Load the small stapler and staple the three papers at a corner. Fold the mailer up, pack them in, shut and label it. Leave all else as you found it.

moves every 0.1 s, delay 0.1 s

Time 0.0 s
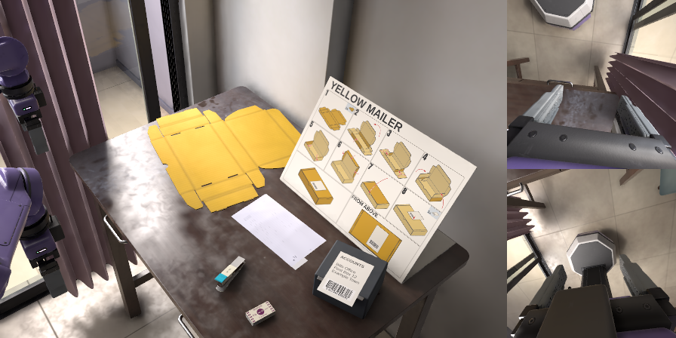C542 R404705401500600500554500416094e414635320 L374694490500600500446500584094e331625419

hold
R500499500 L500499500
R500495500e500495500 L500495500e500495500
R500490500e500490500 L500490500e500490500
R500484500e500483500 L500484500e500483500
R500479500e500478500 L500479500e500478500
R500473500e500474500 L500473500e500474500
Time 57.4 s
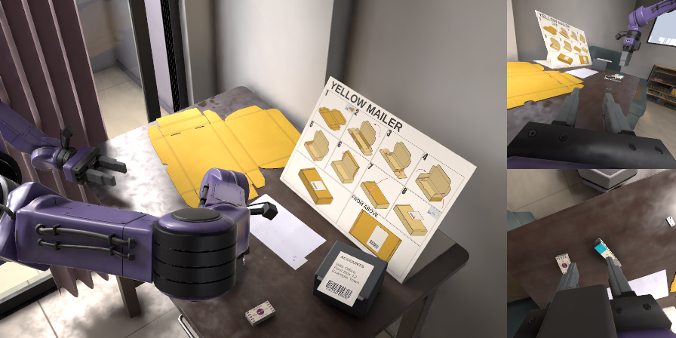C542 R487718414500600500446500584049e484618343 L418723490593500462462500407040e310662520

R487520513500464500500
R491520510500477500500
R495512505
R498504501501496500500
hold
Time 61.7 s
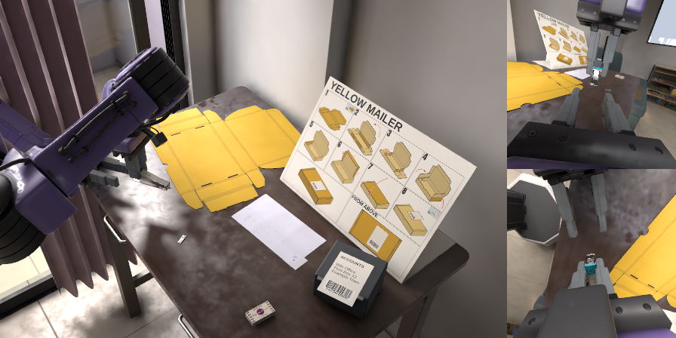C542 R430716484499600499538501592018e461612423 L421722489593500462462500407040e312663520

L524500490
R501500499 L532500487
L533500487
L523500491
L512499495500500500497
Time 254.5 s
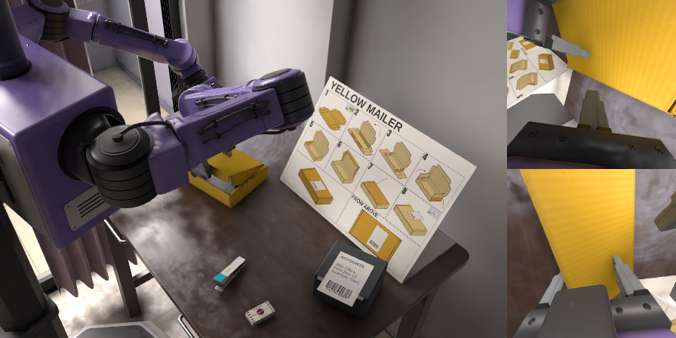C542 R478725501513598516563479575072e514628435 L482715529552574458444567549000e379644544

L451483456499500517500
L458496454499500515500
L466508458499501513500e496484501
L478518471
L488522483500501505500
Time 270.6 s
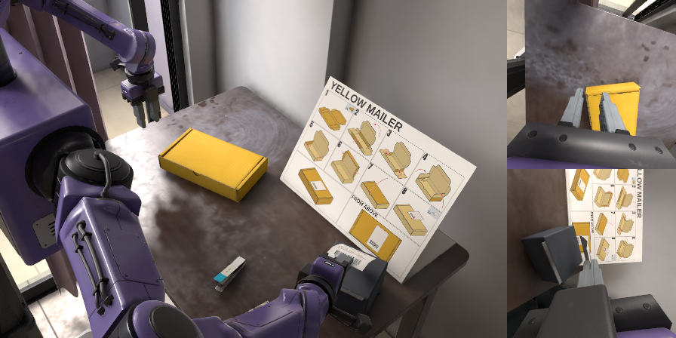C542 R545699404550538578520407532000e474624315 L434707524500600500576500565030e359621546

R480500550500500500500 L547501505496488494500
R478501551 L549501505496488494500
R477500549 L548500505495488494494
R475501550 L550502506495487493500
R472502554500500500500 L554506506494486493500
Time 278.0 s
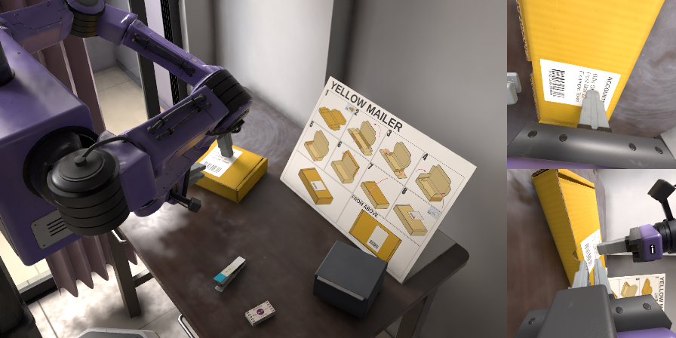C542 R469723494549537579519407532012e487633439 L485728514515599491553500585000e404636534

R502501501
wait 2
R507499511
R513497520
R518500527
R518506527
R513513520e504513496
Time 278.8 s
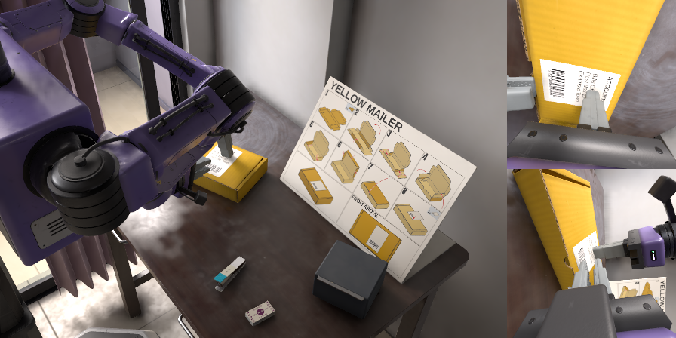C542 R473723502549537579519407532012e489633438 L485728514515599491553500585000e404636534

R507516511 L500508500
R503513504 L500506500
R501508501 L501503501
L504503505
L507503511
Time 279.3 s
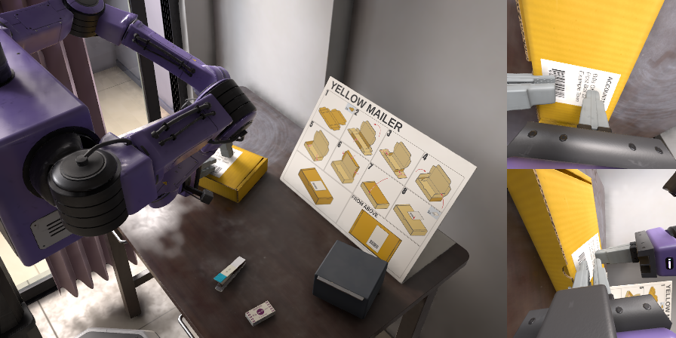C542 R475726504549536579519407531011e489636438 L485728514515599491553500585000e404636534

L510502516
R501506500 L511503518
L505503508
L497503496
L491504485e494497504
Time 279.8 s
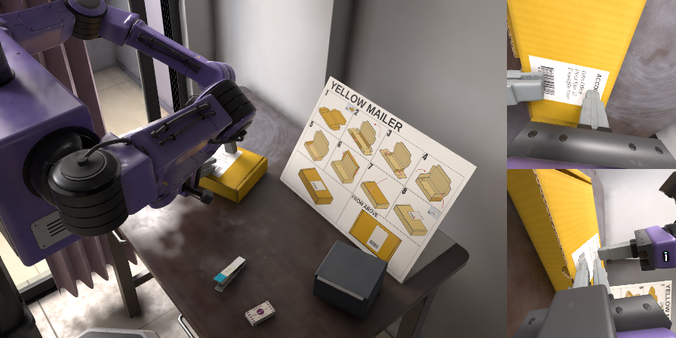C542 R475726504549536579519407531011e489636438 L487728518515598491553500585000e405637533

L487504479e492497505
L485504476
L486504478
L490503484
hold
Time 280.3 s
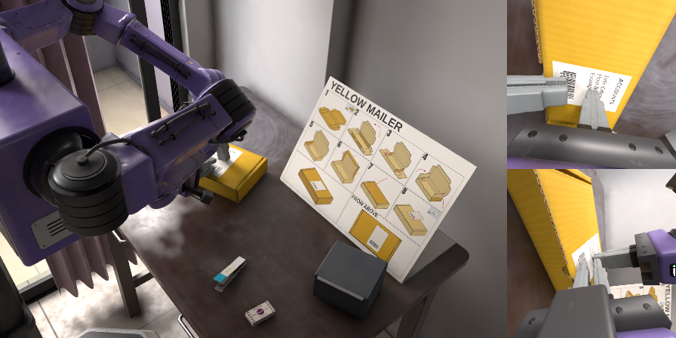C542 R475726504549536579519407531011e489636438 L482728510515598491553499585000e403634535

hold
hold
hold
R503488499 L500486500
R507471497499500501508 L497469502
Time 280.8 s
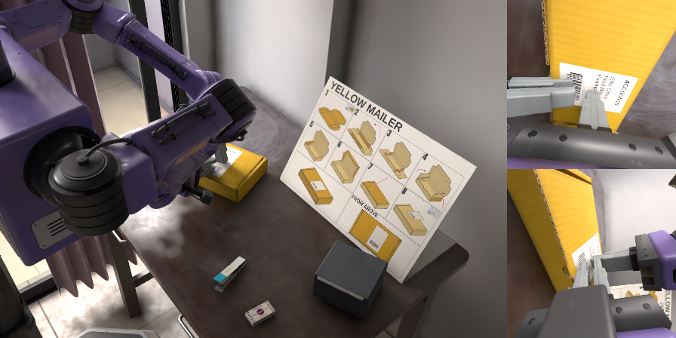C542 R475726504549536579519407531011e489636438 L481728509515598491553500585000e403634535

R515458492e511452492 L491456508e480474510
R523455485500500500517e512448487 L480456512500500500510e472475514
R530459480 L470463517e462479517
R535463478500500500516 L464470522500500500530e456481517
R538465478 L461475524e455486515
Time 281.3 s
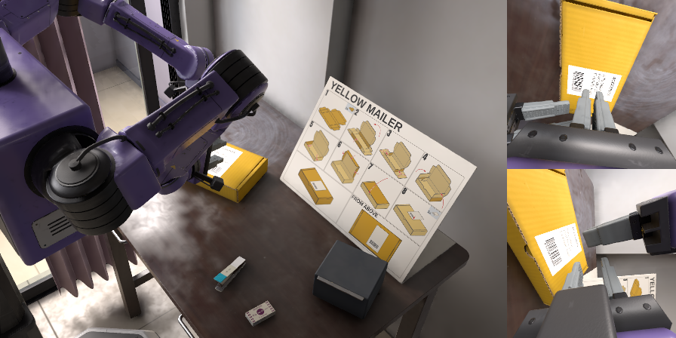C542 R483710499549537579520407532048e493620434 L474712513515598491553500585025e395625540

R537468479 L460476525500500501520e452487513
R526477485 L459476525
R513488491 L460477524
L471484517
hold
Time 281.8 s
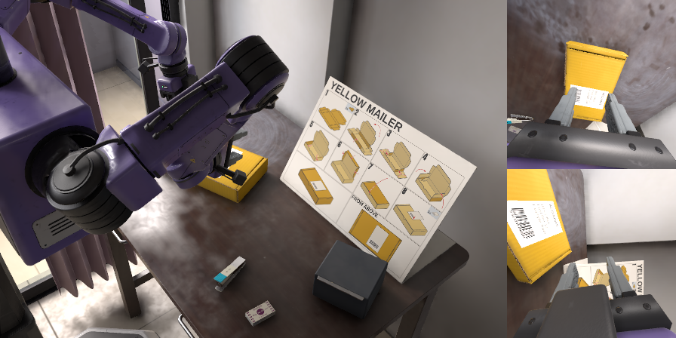C542 R494700492549537579520407532050e500607421 L458702523515598491553499585050e375620545

hold
hold
hold
hold
hold
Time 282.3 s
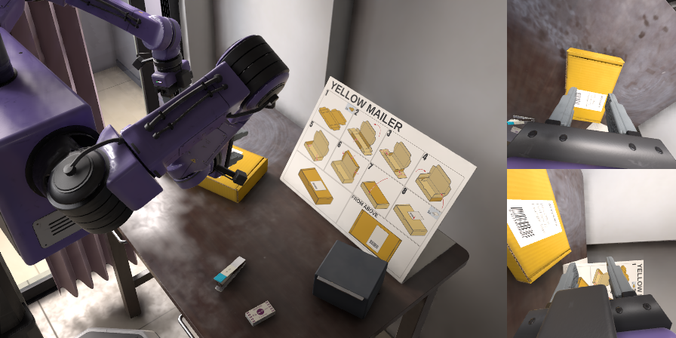C542 R494700492549537579520407532050e500607421 L456701524515599491553500585050e371619546

L499500501
R499499500 L499500501
L499500501
hold
hold
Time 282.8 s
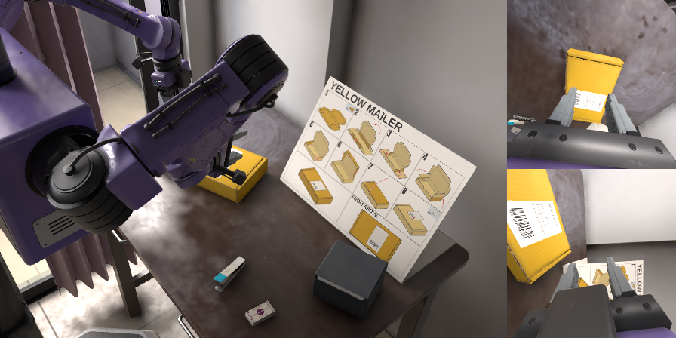C542 R494699492549537579520407532050e500607421 L456701525515599491553500585050e370619546

hold
hold
hold
hold
hold
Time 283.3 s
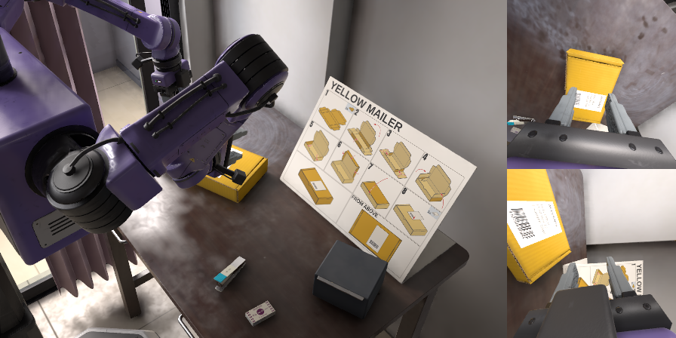C542 R494699492549537579520407532050e500607421 L456701525515599491553500585050e370619546

hold
hold
hold
hold
hold
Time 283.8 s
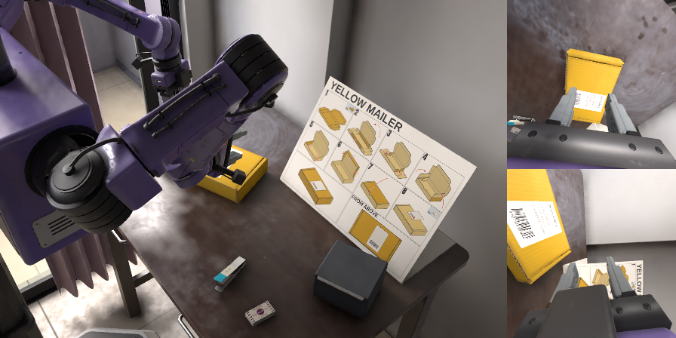C542 R494699492549537579520407532050e500607421 L456701525515599491553500585050e370619546

done
